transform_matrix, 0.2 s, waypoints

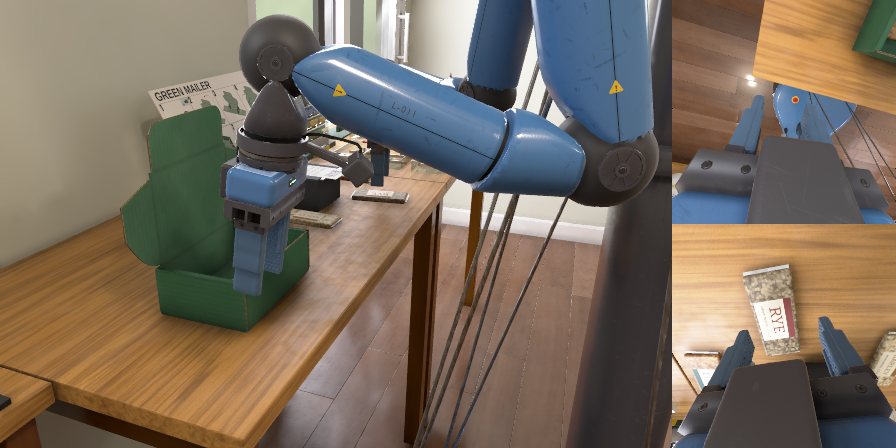R 355 -472 60, 0 1 -100, -9 100 1, 78. L 309 274 168, 15 0 -99, 0 -100 0, 45. Base. Camera 60 785 439, 28 -89 -36, -95 -30 0
right matrix: -0.996 -0.093 0.001 0.355 -0.093 0.996 0.007 -0.472 -0.001 0.007 -1.000 0.060; gripper: 0.078
left matrix: 0.989 0.004 0.146 0.309 0.004 -1.000 0.003 0.274 0.146 -0.002 -0.989 0.168; gripper: 0.045
base: 0.000 0.000 0.000

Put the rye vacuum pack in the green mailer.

right matrix: -0.998 -0.067 0.000 0.356 -0.067 0.998 -0.002 -0.485 0.000 -0.002 -1.000 0.060
left matrix: 0.987 0.006 0.158 0.308 0.006 -1.000 0.001 0.275 0.158 0.000 -0.987 0.167
base: 0.000 0.000 -0.001
